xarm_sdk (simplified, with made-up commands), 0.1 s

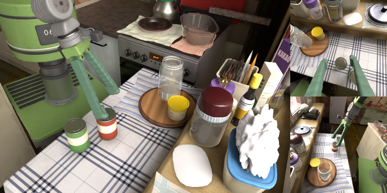R 666 -38 914, 29 23 -93, 61 -79 0, 103. Camera 1147 -307 1397, -57 51 -65, 65 76 3
arm.set_servo_cartesian([666.2, -38.1, 914.5, -180.0, -21.8, 37.7])
arm.set_gripper_position(625)

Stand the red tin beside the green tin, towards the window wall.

arm.set_servo_cartesian([667.1, -38.6, 899.5, -180.0, -21.8, 37.7])
